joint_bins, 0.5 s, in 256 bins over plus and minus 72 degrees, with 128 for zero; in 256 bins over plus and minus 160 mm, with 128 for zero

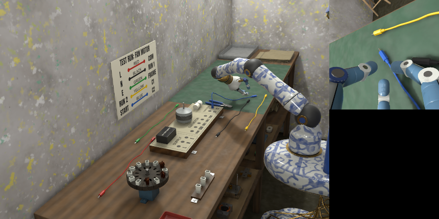R joints 18 54 -21 64 -36 77 -69, 451 -436 60, -52 -60 -60, 39 46 -80, 24, tips 0 -20 147, 17 10 147, -18 10 147. Torso joints 404. Base. Camera -46 1562 866, 43 -80 -41, -89 -45 -6

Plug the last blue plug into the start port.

138 141 127 116 132 129 129 44 128 128 128 128 128 128 128 128 128 128 128 128 128
